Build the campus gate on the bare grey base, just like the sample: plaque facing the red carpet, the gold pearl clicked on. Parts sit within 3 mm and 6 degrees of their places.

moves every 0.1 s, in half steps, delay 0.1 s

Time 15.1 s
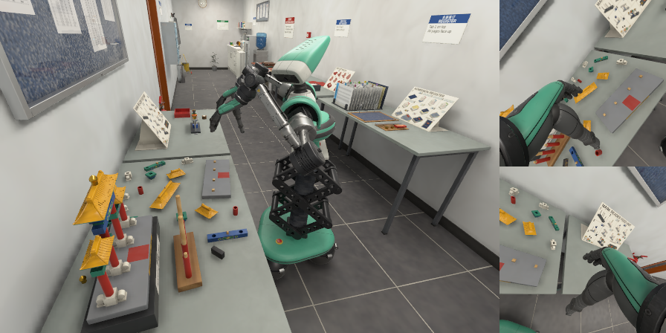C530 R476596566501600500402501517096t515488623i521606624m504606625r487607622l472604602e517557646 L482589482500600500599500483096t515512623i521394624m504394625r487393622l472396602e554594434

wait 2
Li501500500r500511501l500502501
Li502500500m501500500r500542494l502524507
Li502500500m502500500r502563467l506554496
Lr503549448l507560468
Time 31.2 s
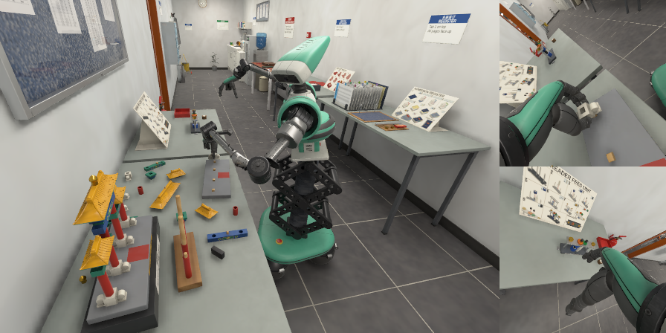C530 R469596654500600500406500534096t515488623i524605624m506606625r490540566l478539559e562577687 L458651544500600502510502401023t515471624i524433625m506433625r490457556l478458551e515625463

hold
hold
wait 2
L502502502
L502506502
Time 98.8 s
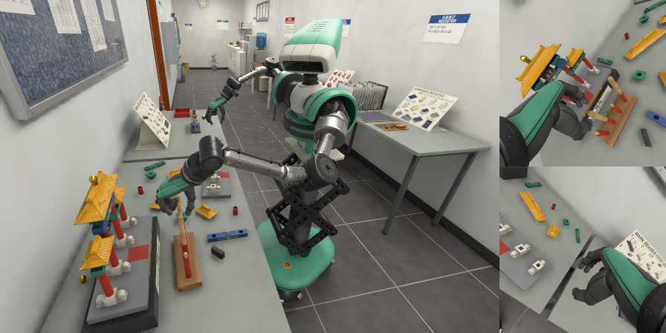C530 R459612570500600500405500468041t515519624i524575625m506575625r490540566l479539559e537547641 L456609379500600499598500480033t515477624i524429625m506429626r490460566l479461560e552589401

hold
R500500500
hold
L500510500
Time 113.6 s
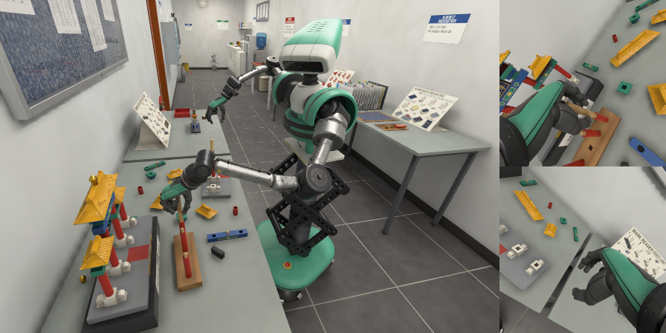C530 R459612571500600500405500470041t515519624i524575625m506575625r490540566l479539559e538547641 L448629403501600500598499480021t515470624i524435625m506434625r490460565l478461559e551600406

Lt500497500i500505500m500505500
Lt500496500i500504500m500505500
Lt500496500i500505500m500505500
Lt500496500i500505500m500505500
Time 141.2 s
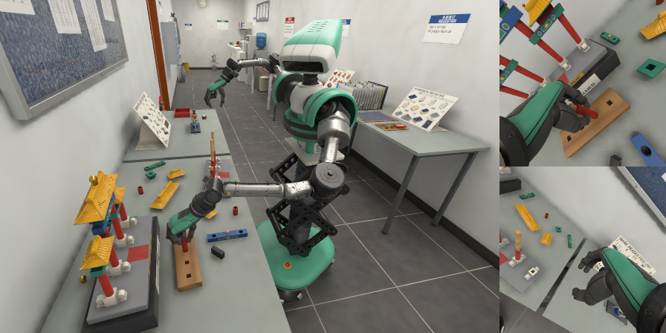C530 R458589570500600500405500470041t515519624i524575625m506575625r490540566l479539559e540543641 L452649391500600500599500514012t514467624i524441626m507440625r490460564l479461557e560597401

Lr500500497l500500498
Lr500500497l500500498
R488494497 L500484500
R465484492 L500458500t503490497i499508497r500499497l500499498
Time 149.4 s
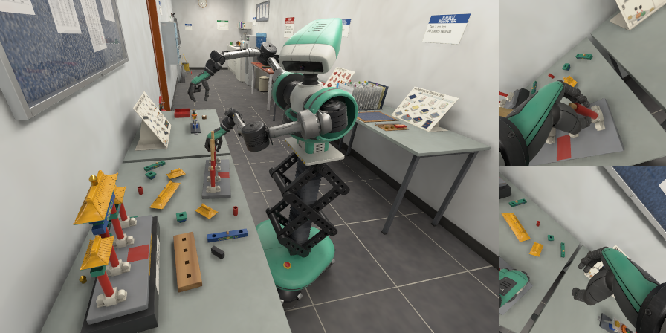C530 R439581566501600500405501470041t515519624i524575625m506575625r490540566l479539559e526529629 L459642544498600502597502525019t514471625i525438626m505437625r490457556l478458551e510589467

Lr500501504l500501504
Li499500500m501499501r500503504l500501503
L500484500t500504501i500497500m500495501r500502504l501502503
L500458500
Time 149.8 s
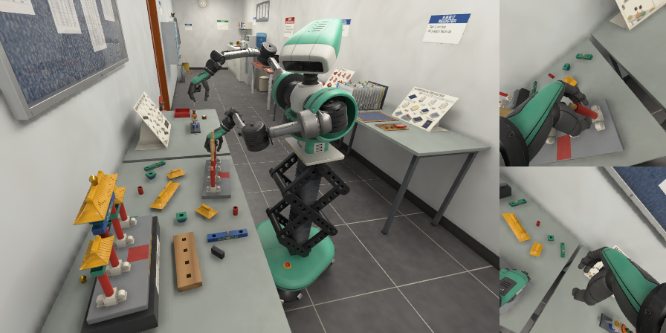C530 R439581566501600500405501470041t515519624i524575625m506575625r490540566l479539559e526529629 L459642544498600502597502525024t515473624i524433626m506434625r490459561l478460555e510589467

L500438500t500503500l501501502
L500432498t500499500i500501500m500501500r500500502l500500501
L500428500t500504500i500496500m500496500r500499501e490456499
L500422500t500506500i500494500m500494500r500499501l500499501e486432498
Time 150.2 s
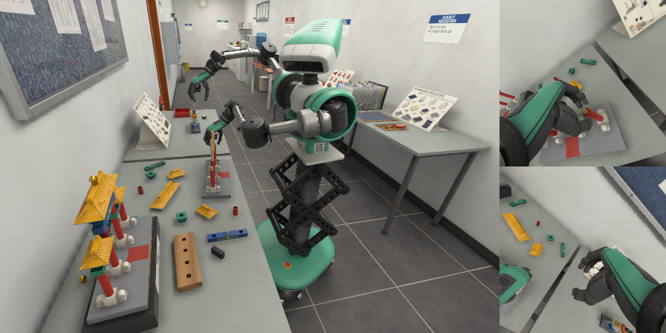C530 R439580566501600500405501470041t515519624i524575625m506575625r490540566l479539559e526529629 L459630544498600502597502525030t515476625i524431626m506430626r490461565l479462558e509585466

L500422500e488426497
L500432500l500499501e492432499
L500454500e496452502
L500478500
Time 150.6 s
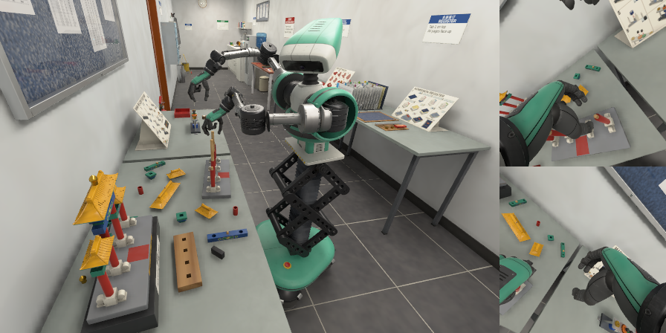C530 R439580566501600500405501470041t515519624i524575625m506575625r490540566l479539559e526529629 L458616544497600502597502526042t515482624i524424626m506424626r490460566l479461559e506572466

hold
hold
L500500500
B501500497
B502500489
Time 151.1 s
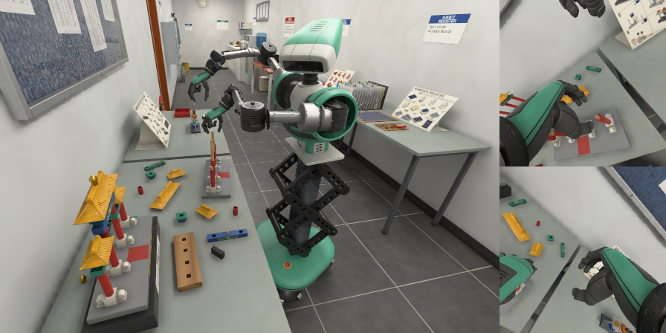C530 R439581566501600500405501470041t515519624i524575625m506575625r490540566l479539559e526529629 L458614544498600502597502526042t515482624i524424626m506424626r490460566l479461559e506569466

B504499477
B506499465
B509498453
R500500502 B511498443
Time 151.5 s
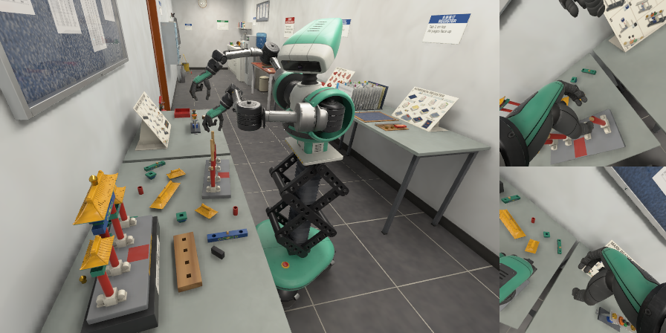C530 R440580574501600500403501475041t515519624i524575625m506575625r490540566l479539559e531529632 L458614551498600502598502520042t515482624i524424626m506424626r490460566l479461559e502569470

B512498435
B513498428
B514497422
B515497418
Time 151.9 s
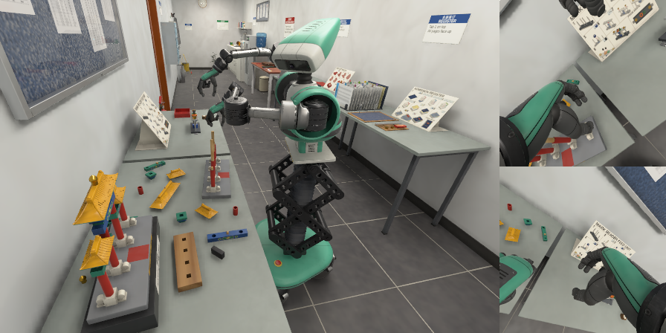C530 R447581597501600500400501493041t515519624i524575625m506575625r490540566l479539559e547529638 L461614571498600502600502502042t515482624i524424626m506424626r490460566l479461559e489569484

B515497417
B515497417
B515497419
B514497422
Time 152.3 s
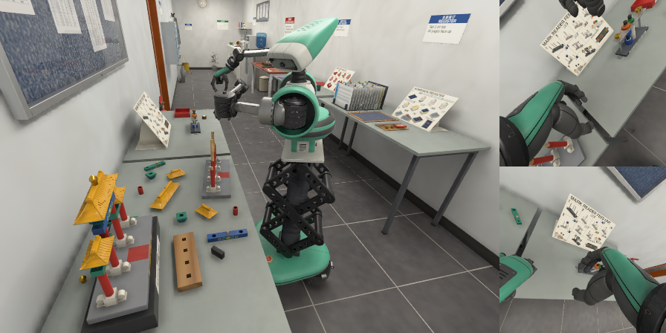C530 R462581625501600500401501516041t515519624i524575625m506575625r490540566l479539559e569529642 L469614597499600503598502479042t515482624i524424626m506424626r490460566l479461559e477569506

B513497428
B512498435
B511499444
B509499454
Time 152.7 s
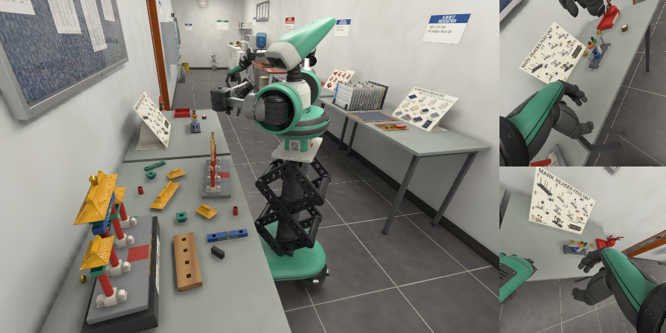C530 R480581647501600499407501536041t515519624i524575625m506575625r490540566l479539559e588529641 L482614618499600503591502459042t515482624i524424626m506424626r490460566l479461559e470569527

B506499466
B504499477
hold
hold
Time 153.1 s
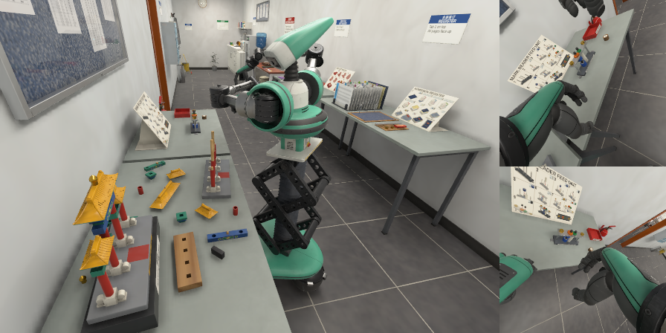C530 R491581656501600499411501546041t515519624i524575625m506575625r490540566l479539559e598529639 L490614627500600503586502450042t515482624i524424626m506424626r490460566l479461559e468569538

hold
hold
hold
hold
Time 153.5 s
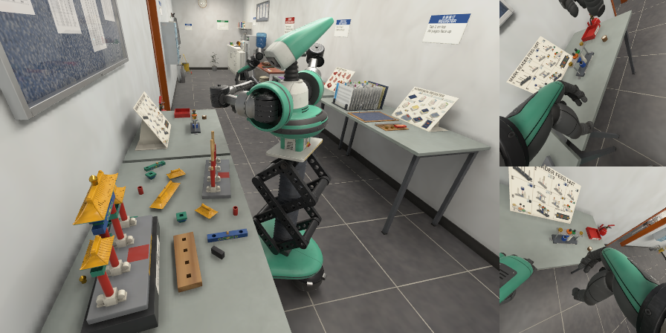C530 R492580656501600499411501546041t515519624i524575625m506575625r490540566l479539559e598529639 L490614627500600503586502449042t515482624i524424626m506424626r490460566l479461559e468569538

L489502475500492500500
L474506449500484500500
L459508423500476500500e457484453
L452510410500470500500e454478444
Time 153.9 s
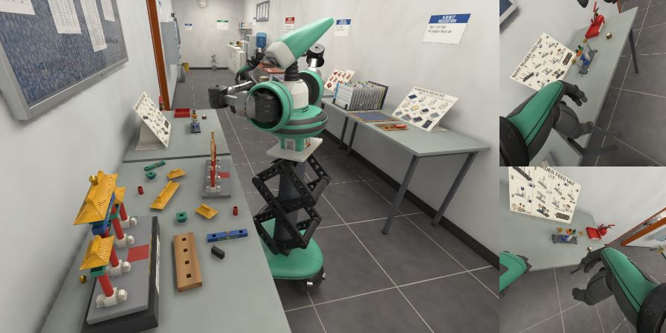C530 R492581657501600499411501546041t515519624i524575625m506575625r490540566l479539559e598529639 L488615623499600503589502454042t515482624i524424626m506424626r490460566l479461559e465570535

L447510399498466500500e455490438
L450510397498466500500e458502433
L450512397498466500500e462480431
L447512399498468500500e466450428
